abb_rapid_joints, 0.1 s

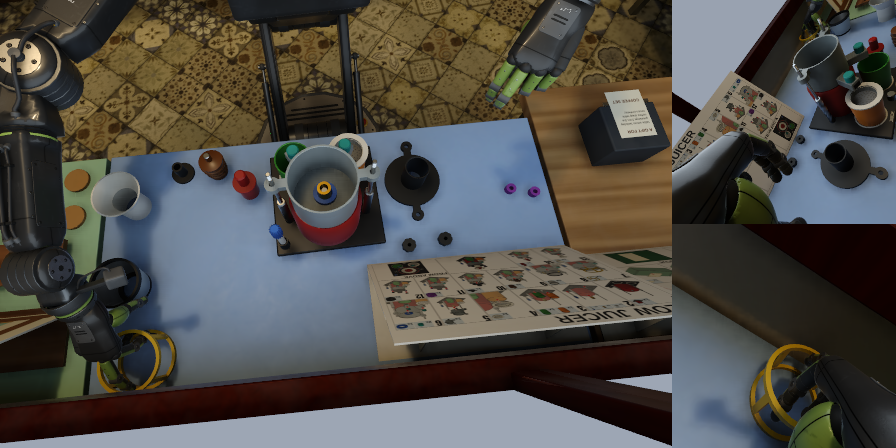R joints 86 38 -106 40 111 -43 0, 679 -379 823, -7 15 -99, 100 -3 -7, 93, tips 15 -12 123, 20 49 123, 4 142 112, -11 50 119, -28 76 109. L joints 113 89 -90 122 106 -72 -6, 373 315 1022, 0 0 -100, -76 65 0, 45, tips 16 -17 124, 23 -77 126, 6 -77 125, -10 -41 66, -21 -39 60. Torso joints 352. Base. Camera 722 1 1513, -29 2 -96, 13 99 -2
T_ROB_R: MoveAbsJ [86.2,38.4,-105.6,39.5,110.6,-43.1,0.4], vmax, fine, tool0;
T_ROB_R: g_MoveTo 93.1;
T_ROB_R: Set_thumb [15.2,-12.3,122.9];
T_ROB_R: Set_index [20.5,49.4,123.1];
T_ROB_R: Set_middle [4.1,142.2,111.5];
T_ROB_R: Set_ring [-11.5,50.0,118.6];
T_ROB_R: Set_little [-28.0,76.4,109.4];
T_ROB_L: MoveAbsJ [112.8,89.1,-90.2,121.7,106.4,-71.8,-5.7], vmax, fine, tool0;
T_ROB_L: g_MoveTo 44.9;
T_ROB_L: Set_thumb [15.5,-16.8,124.2];
T_ROB_L: Set_index [23.5,-76.6,125.6];
T_ROB_L: Set_middle [6.2,-76.9,125.3];
T_ROB_L: Set_ring [-9.7,-40.6,65.9];
T_ROB_L: Set_little [-21.0,-39.1,59.5];
Set_torso [351.6];
Set_base [0.0,0.0,0.0];

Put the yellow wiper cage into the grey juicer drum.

T_ROB_R: MoveAbsJ [86.1,38.3,-105.6,39.3,110.7,-43.2,0.2], vmax, fine, tool0;
T_ROB_R: g_MoveTo 92.9;
T_ROB_R: Set_thumb [15.2,-12.4,123.4];
T_ROB_R: Set_index [20.4,49.3,123.1];
T_ROB_R: Set_middle [4.1,141.9,111.9];
T_ROB_R: Set_ring [-11.5,49.9,118.7];
T_ROB_R: Set_little [-27.9,76.2,109.4];
T_ROB_L: MoveAbsJ [111.7,92.4,-90.2,120.9,106.8,-72.5,-9.7], vmax, fine, tool0;
T_ROB_L: g_MoveTo 45.2;
T_ROB_L: Set_thumb [15.5,-16.1,124.2];
T_ROB_L: Set_index [23.4,-76.6,125.6];
T_ROB_L: Set_little [-20.7,-39.1,59.6];
Set_base [0.0,-0.2,0.0];
